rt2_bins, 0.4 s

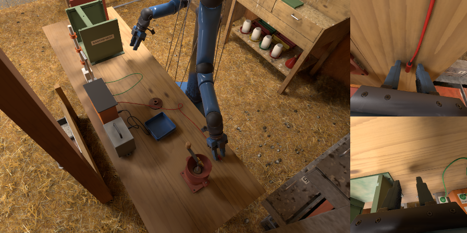R 321 -185 94, 50 1 -87, -1 100 0, 36. L 280 704 17, 3 50 -87, -100 6 0, 36. Base. Camera 762 961 1102, -32 -45 -84, -85 53 4

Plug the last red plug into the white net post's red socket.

0 128 128 128 128 128 128 158 128 128 128 129 128 128 254 128 128 128
